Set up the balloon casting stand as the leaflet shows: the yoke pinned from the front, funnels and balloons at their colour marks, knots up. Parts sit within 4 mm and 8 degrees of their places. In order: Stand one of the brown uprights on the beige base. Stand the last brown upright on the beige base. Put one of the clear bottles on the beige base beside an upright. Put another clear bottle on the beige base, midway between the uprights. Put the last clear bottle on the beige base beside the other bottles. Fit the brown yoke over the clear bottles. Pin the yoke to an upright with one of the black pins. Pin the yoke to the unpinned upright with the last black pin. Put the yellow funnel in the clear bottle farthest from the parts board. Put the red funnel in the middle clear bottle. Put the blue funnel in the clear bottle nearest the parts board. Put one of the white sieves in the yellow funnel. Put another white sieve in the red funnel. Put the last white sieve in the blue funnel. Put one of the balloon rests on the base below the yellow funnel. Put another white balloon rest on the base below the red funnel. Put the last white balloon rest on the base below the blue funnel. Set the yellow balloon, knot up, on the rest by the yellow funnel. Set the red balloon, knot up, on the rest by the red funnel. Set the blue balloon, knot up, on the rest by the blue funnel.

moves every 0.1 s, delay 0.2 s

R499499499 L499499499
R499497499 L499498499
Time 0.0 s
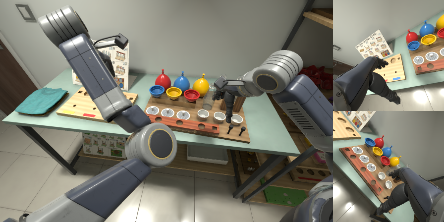C544 R550591347500600500487500599096t515488623i521606624m504606625r487607622l472604602e610581287 L448574362500600500513500401096t515512623i521394624m504394625r487393622l472396602e490571294

R499492499e500493501 L499493498e499493500
R499486498e500486500 L499486498e500486500
R499479498e500481501 L499479498e499481501
R499476498e499479502 L499476498e498479502
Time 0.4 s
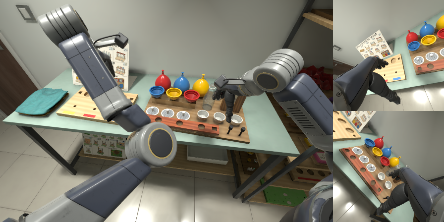C544 R550591347500600500487500599096t515488623i521606624m504606625r487607622l472604602e611581287 L448574362500600500513500401096t515512623i521394624m504394625r487393622l472396602e490571294

R499475499e499478502 L499475499e498477502
R499477499e499479501 L499477499e499478501
R499478499e500479501 L499478499e500478500
R499480499e500481500 L499480499e500480500
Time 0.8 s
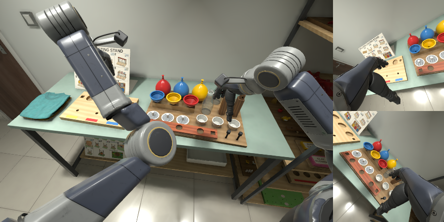C544 R550589347500600500487500599096t515488623i521606624m504606625r487607622l472604602e610580288 L448572362500600500513500401096t515512623i521394624m504394625r487393622l472396602e490570295

R499480499e500481500 L499481499e500481500
R499480499e500481500 L499481498e499481500
R499479498e500480500 L499479498e499480500
R499478498e500479500 L499478498e499479501
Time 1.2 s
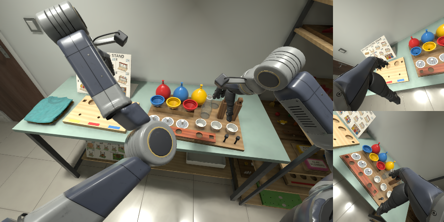C544 R550589347500600500487500599096t515488623i521606624m504606625r487607622l472604602e610580288 L448573362500600500513500401096t515512623i521394624m504394625r487393622l472396602e490570295

R499478498e500479501 L499479499e499479500
R499480499e499481501 L499480499e500480500
R499483499e499483499 L499483499e500482500
R499488499e500487498 L499488498e500487499
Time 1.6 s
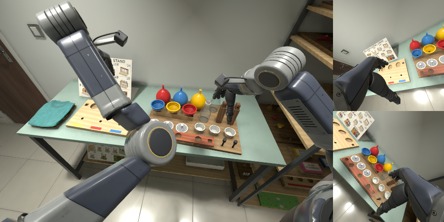C544 R550589347500600500487500599096t515488623i521606624m504606625r487607622l472604602e610580288 L448572362500600500513500401096t515512623i521394624m504394625r487393622l472396602e490570295

L499495498
hold
hold
hold
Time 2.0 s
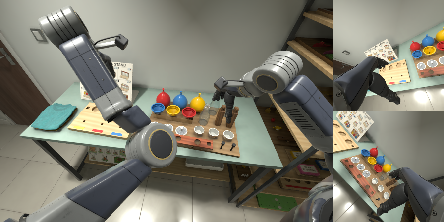C544 R550591347500600500487500599096t515488623i521606624m504606625r487607622l472604602e610581287 L448574362500600500513500401096t515512623i521394624m504394625r487393622l472396602e490571294

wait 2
Rr500499500
Ri501500500m501500500r500480501l501492504
Ri502500500m502500500r501448487l503463506
Ri502500500r502438457l507439486
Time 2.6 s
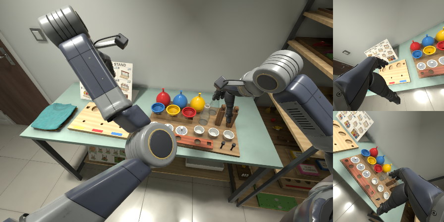C544 R550591347500600500487500599096t515488623i521606624m504606625r487601622l472602603e610581287 L448574362500600500513500401096t515512623i521394624m504394625r487393622l472396602e490571294

Rr502460448l506448460
Rr502488463l504475456
Rr501499488l500497472
Rr500500498l500500492
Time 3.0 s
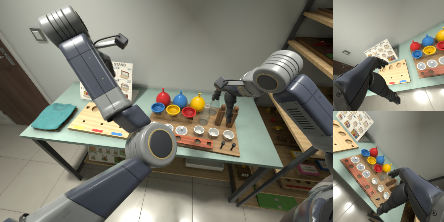C544 R550591347500600500487500599096t515488623i523606624m506606625r490540571l479538571e610581287 L448574362500600500513500401096t515512623i521394624m504394625r487393622l472396602e490571294

R500500499t500504501i500493501m500496500r500500497l500501496 L497499499
R509502498t500512501i500485501m500488500 L488499498500499500500
R520506498i500486500m500488500 L477500498500497500500
R532511498500501500500t500513500i501489500m500488500 L465500496500495500500
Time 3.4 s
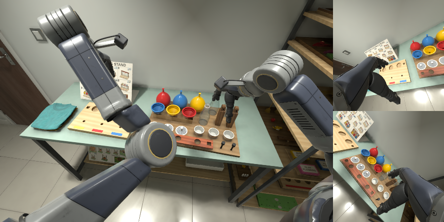C544 R552592347500600500487500599091t515493624i523597626m506601625r490540567l478539560e611582286 L446574362500600500513500401096t515512623i521394624m504394625r487393622l472396602e489571295

R541514498t500512500i501488500m500488500e510516466 L455499495500494500500
R546516497500501500500t500513500i500494500m500488500e509517462 L448499492501493500500
R547516497501501500500t500506500i500495500m501495500e504517465 L446500489501493500500
R540514498t500504500i500497500m501495500e502514472 L446500487500492500500
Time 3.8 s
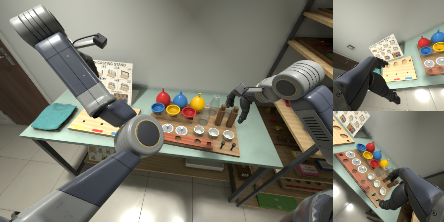C544 R569598347500600499488500599059t515509624i524582625m506585625r490540566l478539560e615589271 L428574361500600500522500402096t515512623i521394624m504394625r487393622l472396602e480570301

R532511498500501499500t500502500m500498500 L447499485500492500500
R524508498t500511499i499494499m500494499r500501498l501500498 L448500482500493500500e471493511
R517505499t500502500i500498500m500498500r500500499l501500500 L449500479500493500500e473491509
R511503498t500499500i500501500 L451500476500493500500
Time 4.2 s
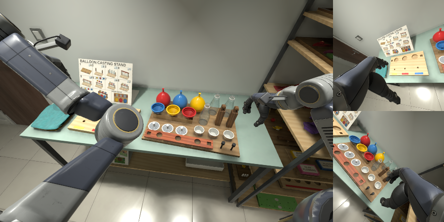C544 R584603346500600500489500599048t515515624i524578625m506580625r490540566l479539559e615594261 L405574355500600500533500406096t515512623i521394624m504394625r487393622l472396602e468567307

R508502498r500500501l500500501 L452499473500492500500
R505501499i500502500m500501500 L452500471500492500500
R503500499 L453500470500493500500
R501500499 L456500468500493500500e469494502
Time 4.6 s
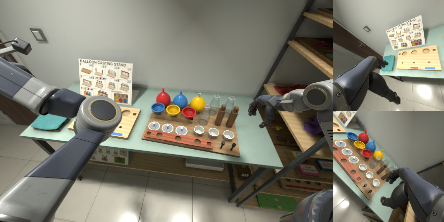C544 R588605346500600500489500599049t515515624i524579625m507579625r490540566l479539559e615595259 L384574344501600500544499410096t515512623i521394624m504394625r487393622l472396602e454565310

L458499465500492501500e472493501
L459500462500492501500
L461500461500492500500
L463499460500493500500
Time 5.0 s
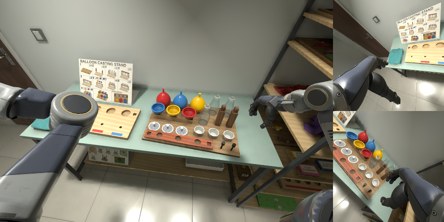C544 R589604346500600500490500599050t515515624i524579625m507580625r490540566l479539559e616595259 L365574329500600500554500416096t515512623i521394624m504394625r487393622l472396602e441561310

L465500458500493500500
L467500456500492500500
L469500455500492500500e471494492
L471500453500492500500e470493490
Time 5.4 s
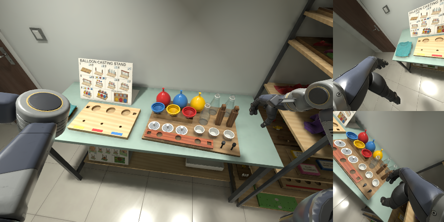C544 R589604346500600500490500599050t515515624i524579625m507580625r490540566l479539559e616595259 L350574311501600500563500422096t515512623i521394624m504394625r487393622l472396602e426560308

L474500452500493500500e469495488
L476500451500493501500e471496487
L478499450500492501500
L480500449500492500500
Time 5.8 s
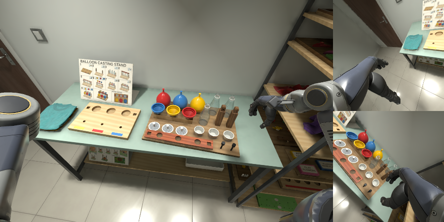C544 R589605347500600500490500599050t515515624i524579625m507580625r490540566l479539559e616596259 L338575291500600500571500430096t515512623i521394624m504394625r487393622l472396602e412558303

L483500448500492500500
L485500447499492500500
L487499447499493500500e475493479
L490499448500493500500
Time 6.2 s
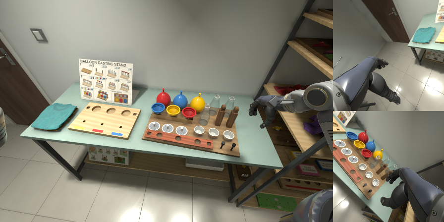C544 R589605347500600500490500599050t515515624i524579625m507580625r490540566l479539559e616596259 L330575268500600500580500439096t515512623i521394624m504394625r487393622l472396602e399557294

L493499451500493500500
L495499459500494500500e485490483
L497500468500495500500e492485489
R501500499 L499500477e495489492
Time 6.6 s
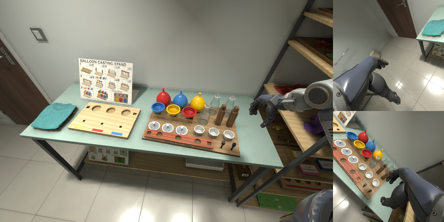C544 R589604347500600500490500599050t515515624i524579625m507580625r490540566l479539559e616595260 L326574248501600500585500448096t515512623i521394624m504394625r487393622l472396602e390552285

L500500484500498500500
L501500491
hold
hold
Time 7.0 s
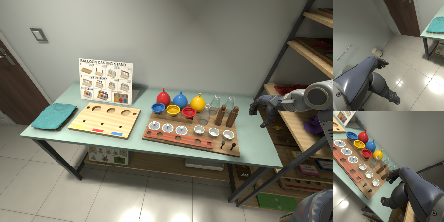C544 R589605347500600500490500599050t515515624i524579625m507580625r490540566l479539559e616595260 L326575241501600501587500451096t515512623i521394624m504394625r487393622l472396602e387549282

L500499499
hold
hold
hold
R501499498 L500499498
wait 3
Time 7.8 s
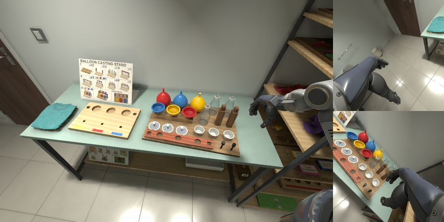C544 R589605346500600500490500599050t515515624i524579625m507580625r490540566l479539559e616595260 L326574241501600500587500451096t515512623i521394624m504394625r487393622l472396602e387549281

Le499505500
Le496514498
L501500498e495519497
R500500498 Le496515497
L501500499500500500500
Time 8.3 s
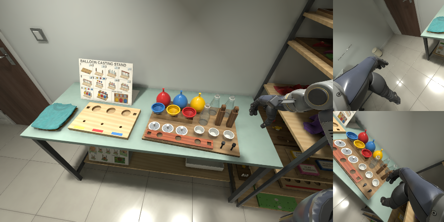C544 R589605346500600500490500599050t515515624i524579625m507580625r490540566l479539559e616595259 L326575241501600500587500451096t515512623i521394624m504394625r487393622l472396602e385554280

hold
hold
hold
B503502499
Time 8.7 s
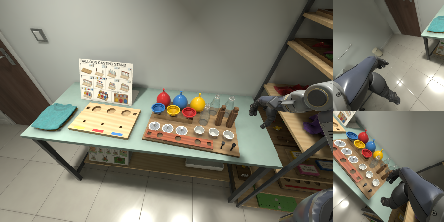C544 R589605346500600500490500599050t515515624i524579625m507580625r490540566l479539559e616596259 L326575241500600500587500451096t515512623i521394624m504394625r487393622l472396602e385556280

B508507497
B514512495
B519517492
L496502501 B525522490
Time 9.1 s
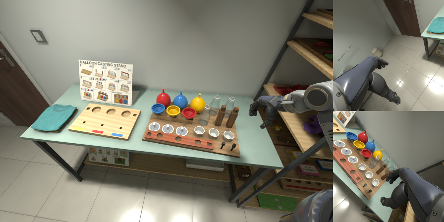C544 R589605347500600500490500599050t515515624i524579625m507580625r490540566l479539559e614596260 L326574241500600500587500451096t515512623i521394624m504394625r487393622l472396602e384556281

B530527488
B535531487
B540534485
B544537483
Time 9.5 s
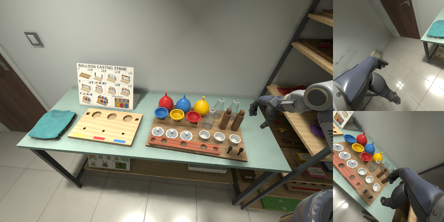C544 R589605347500600500490500599050t515515624i524579625m507580625r490540566l479539559e615596260 L326575241500600500587500451096t515512623i521394624m504394625r487393622l472396602e385556280

B547540482
B549543481
B551544480
B552545480
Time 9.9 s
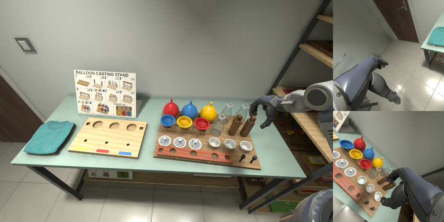C544 R589605347500600500490500599050t515515624i524579625m507580625r490540566l479539559e615596260 L326575241500600500587500451096t515512623i521394624m504394625r487393622l472396602e385556280

B553546480
B553546479
B553545479
B551544480
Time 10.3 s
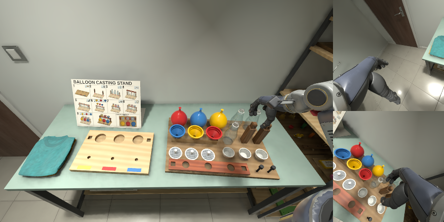C544 R589605346500600500490500599050t515515624i524579625m507580625r490540566l479539559e616596259 L326575241501600500587500451096t515512623i521394624m504394625r487393622l472396602e385556280

B549542481
B546540482
B543537484
B539534485
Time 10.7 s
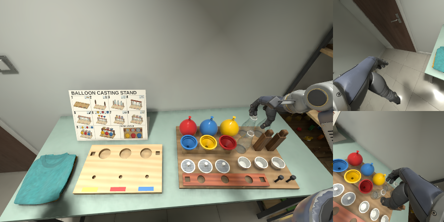C544 R589605346501600500490500599050t515515624i524579625m507580625r490540566l479539559e616596259 L326575240501600500587499451096t515512623i521394624m504394625r487393622l472396602e385556279

B535530487
B530526489
B524521491
B518516492
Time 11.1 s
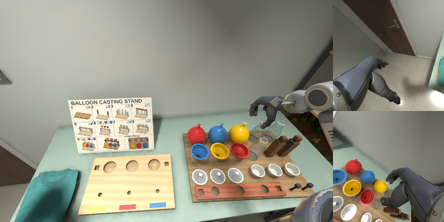C544 R589605346501600500490500599050t515515624i524579625m507580625r490540566l479539559e616596258 L326575240501600500587499451096t515512623i521394624m504394625r487393622l472396602e386556279

B513511494
B507507497
hold
hold
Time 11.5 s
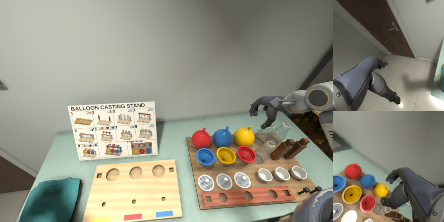C544 R590605346501600500490500599050t515515624i524579625m507580625r490540566l479539559e616596258 L326575240501600500587499451096t515512623i521394624m504394625r487393622l472396602e385556279

hold
hold
hold
hold
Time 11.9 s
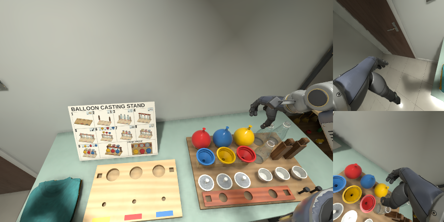C544 R589605346500600500490500599050t515515624i524579625m507580625r490540566l479539559e615596260 L326575240500600500587500451096t515512623i521394624m504394625r487393622l472396602e385556280

hold
hold
hold
hold
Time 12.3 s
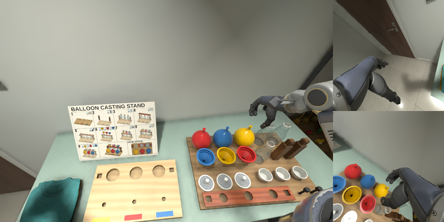C544 R589605346500600500490500599050t515515624i524579625m507580625r490540566l479539559e616596259 L326575240500600500587500451096t515512623i521394624m504394625r487393622l472396602e385556279

R507504503500499500500
R515509506
R527512504
R538513500
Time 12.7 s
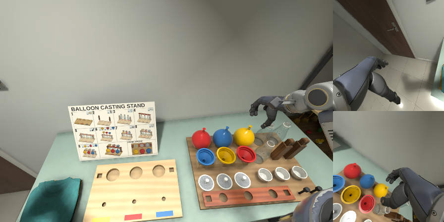C544 R592607348500600500489500599050t515515624i524579625m507580625r490540566l479539559e615596259 L326575241500600500587500451096t515512623i521394624m504394625r487393622l472396602e385556280

R544515498e499504487
R547516498500501501500e500502489
R548516498500502500500e501500493
R547515499e501499496
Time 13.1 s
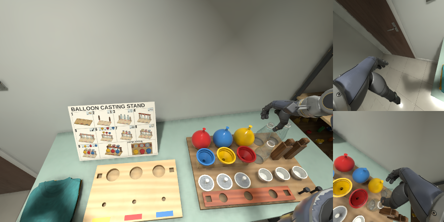C544 R610614348500600499489501599050t515515624i524579625m507580625r490540566l479539559e615598254 L326575240500600500587500451096t515512623i521394624m504394625r487393622l472396602e385556280

R547514499e501498499
R547515499501501500500e502496502
R547515499
R547515499500502499500
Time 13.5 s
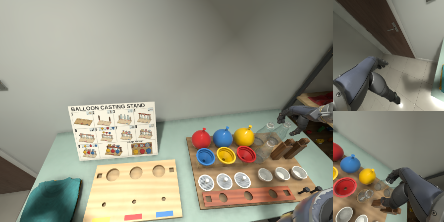C544 R631621348500600500491500600050t515515624i524579625m507580625r490540566l479539559e615597254 L326575241500600500587500451096t515512623i521394624m504394625r487393622l472396602e385556280

R546515499
R542514499
R534512499
R525509499
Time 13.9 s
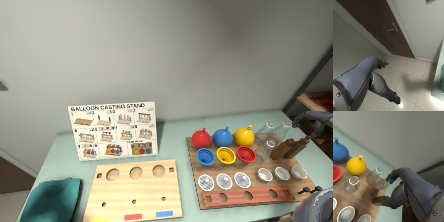C544 R651628348500600500492500600050t515515624i524579625m507580625r490540566l479539559e617594259 L326575241500600500587500451096t515512623i521394624m504394625r487393622l472396602e385556280

R518507499501501500500
R513506499
R507506499
R502505499
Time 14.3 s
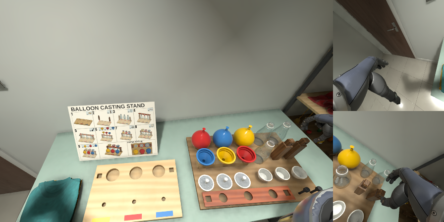C544 R660631348499600500493500600050t515515624i524579625m507580625r490540566l479539559e617591263 L326575240500600500587500451096t515512623i521394624m504394625r487393622l472396602e385556280

R500504499
R500503499
R500502499
hold
